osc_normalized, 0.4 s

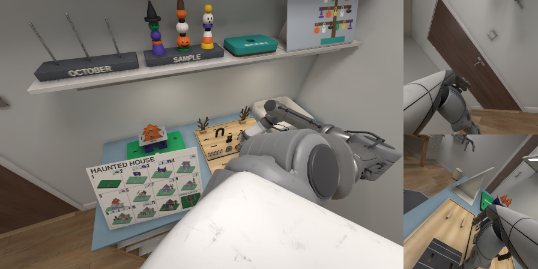R 157 -641 914, 3 3 -100, 69 72 4, 65, tips 10 -5 134, 16 107 135, 7 47 80, -11 44 71. L 520 354 1043, 46 0 -89, -89 1 -46, 104, tips 9 10 133, 25 -112 135, 6 -113 135, -11 -113 131. Base. Head -58 47. Camera 93 -69 1570, 36 -58 -73, -85 -53 0

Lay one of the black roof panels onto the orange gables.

[-0.241, -0.102, -0.224, -0.006, -0.005, 0.109, -0.25, 0.000, 0.000, 0.000, 0.000, 0.000, 0.000, 0.000, 0.000, 0.000, 0.000, 0.000, 0.000, -0.003, -0.001, 0.002, 0.000, 0.000, 0.000, -1.00, 0.000, 0.000, 0.000, 0.000, 0.000, 0.000, 0.000, 0.000, 0.000, 0.000, 0.000, 0.000, 0.000, 0.000, 0.000, 0.000, 0.000]
